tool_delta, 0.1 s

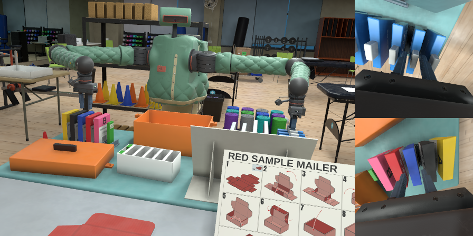R -442 393 1528, 0 100 0, -95 0 32, 36. L 571 437 1428, 0 100 -1, 22 1 98, 32. Camera 586, 1 27 96, 100 -5 0

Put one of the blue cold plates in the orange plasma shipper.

R500500500500500500500 L500501500500500500468
